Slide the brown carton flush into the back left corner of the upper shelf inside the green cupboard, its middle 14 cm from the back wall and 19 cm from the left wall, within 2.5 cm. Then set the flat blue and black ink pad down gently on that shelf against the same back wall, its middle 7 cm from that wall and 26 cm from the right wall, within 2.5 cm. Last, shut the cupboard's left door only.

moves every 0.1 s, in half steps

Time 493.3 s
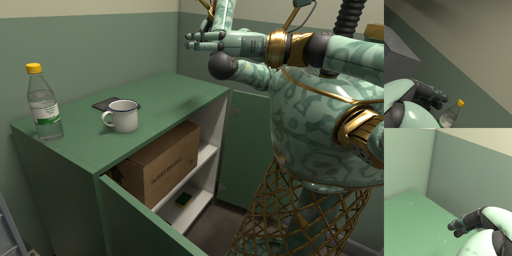C529 R509536464452587511533506594081t513490603i518589604m503590605e523538400 L510519375447511584585499553080t513510603i518411604m503411605e572519301

R502500501 L502500501
R508502502498500499500
R516504504496502495500
R532508508490504490500
R548514513484506484500
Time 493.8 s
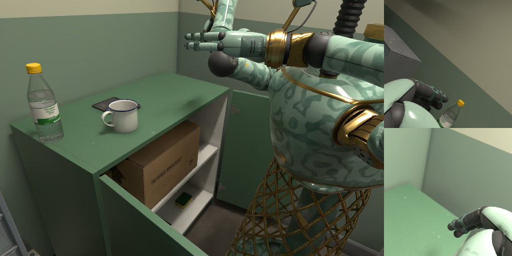C529 R512537464456589509535508593081t513490603i518589604m503590605e523536401 L510519375447511584585499553080t513510603i518411604m503411605e572519301

R561518518478506481500
R569520520476508478500e491474534
R574522518476508473500e490476538
R575524516474506472500e493476537
R576526515476502473500e496478537
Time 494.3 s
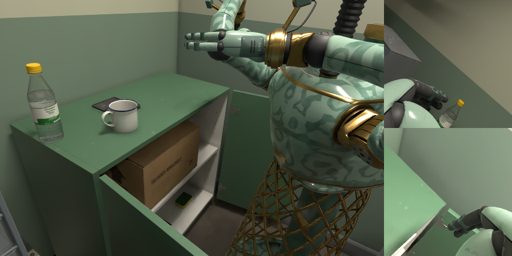C529 R533544469478597488544521587081t513490603i518589604m503590605e521528410 L510519375447511584585499553080t513510603i518411604m503411605e572519301

R578526516477500471500
R578528516478500470500e502476529
R577530517480498471500e506474526
R578534520481494471500
R576538524482492470500
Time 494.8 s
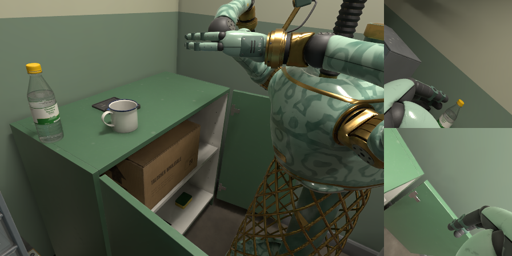C529 R555552473505595468548526584081t513490603i518589604m503590605e522521419 L510519375447511584585499553080t513510603i518411604m503411605e572519301

R571544528484488471500
R565550531486486472500
R557558534489484471500
R549564536492480473500
R536572534496476475500e484524532
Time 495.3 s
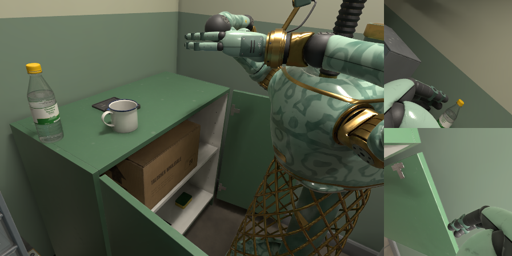C529 R571567481534585460541525588081t513490603i518589604m503590605e521520432 L510519375447511584585499553080t513510603i518411604m503411605e572519301

R526578532499474477500e483528527
R511584529502472480500e486524517
R497590526506470485500e491518511
R484592521512468491500e493512508
R473594515515470494500e501500514
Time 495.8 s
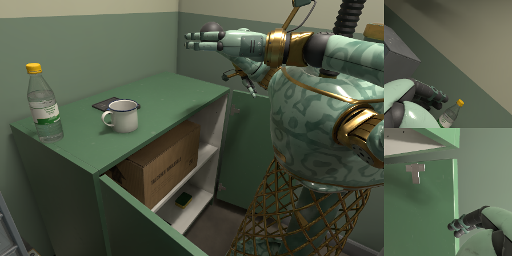C529 R572591489556579475519517597081t513490603i518589604m503590605e518526438 L510519375447511584585499553080t513510603i518411604m503411605e572519301

R466594508518472501500
R460594503521474507500e527480563
R455590498523478513500
R449586497522480519500
R447580496520482525500
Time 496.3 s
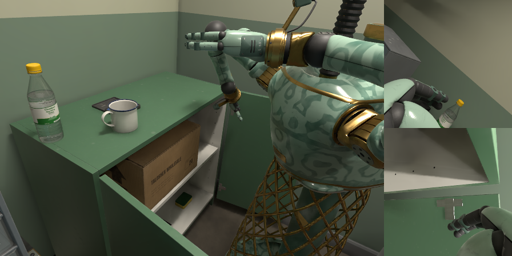C529 R559616490551586502498499600081t513490603i518589604m503590605e522526455 L510519376447511584585499553080t513510603i518411604m503411605e572519301

R452574492520486529500
R456570492517488532500
R461566492513490535500
R464558494510492535500
R469554494507492536500
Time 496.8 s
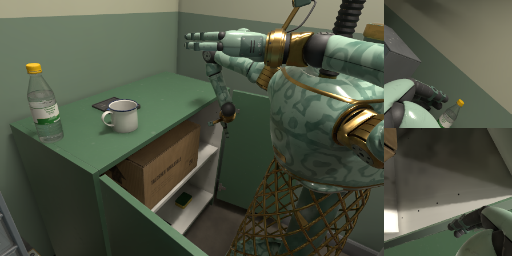C529 R547635489523596518492484598081t513490603i518589604m503590605e523546468 L510519375447511584585499553080t513510603i518411604m503411605e572519301

R472550496505492537500
R476546498502492538500
R480544498499492538500
R482540499498492537500
R484536500496492537500
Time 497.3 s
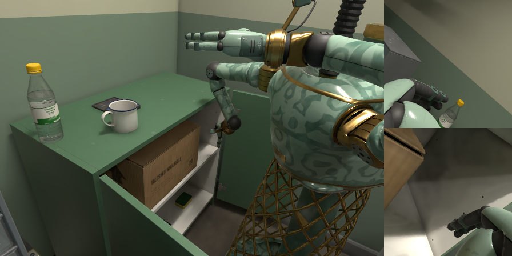C529 R540646488491598520492480598081t513490603i518589604m503590605e528563473 L510519375447511584585499553080t513510603i518411604m503411605e572519301

R484534500494492536500
R486532501492490535500
R487530502492490535500
R489526503491490534500
R487524502491490534500
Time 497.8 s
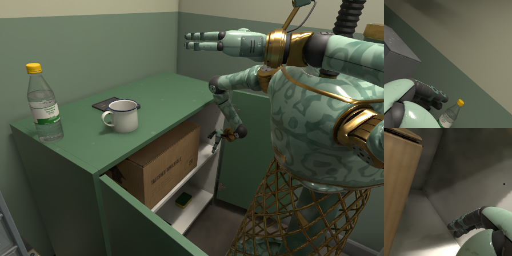C529 R534655489455589509489484598081t513490603i518589604m503590605e531576471 L510519375447511584585499553080t513510603i518411604m503411605e572519301

R487522502488490534500
R487520502486490533500
R486518501487490532500
R485516498485490531500
R483514498485488531500
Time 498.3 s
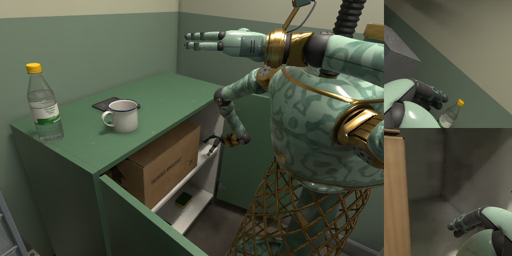C529 R528660489430571493483493598081t513490603i518589604m503590605e537586469 L510519375447511584585499553080t513510603i518411604m503411605e572519301

R481512497485488531500
R480510496485490528500
R481508494486492525500
R485506494489492519500
R490504497493494512500
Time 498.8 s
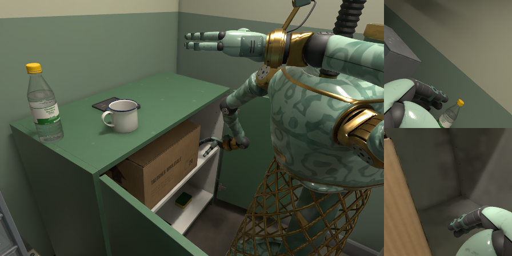C529 R523662487417552479475500597081t513490603i518589604m503590605e544594466 L510519375447511584585499553080t513510603i518411604m503411605e572519301

R495502497497498505500
R498500499499500502500
hold
hold
R498500499
R492500498
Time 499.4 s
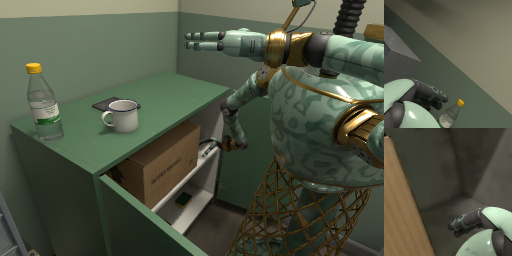C529 R522662487417551478474500597081t513490603i518589604m503590605e544595465 L510519375447511584585499553080t513510603i518411604m503411605e572519301

R481500497500502500500
R472502496500504500500
R466502495500506500500
R463502493
R464502491501504503500
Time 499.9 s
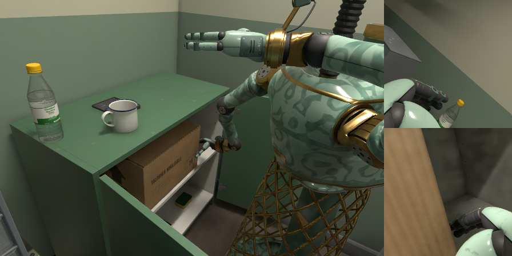C529 R513663486416550481478500598081t513490603i518589604m503590605e541593464 L510519375447511584585499553080t513510603i518411604m503411605e572519301

R467502489
R466500483
R462500477
R455500470
R449498465
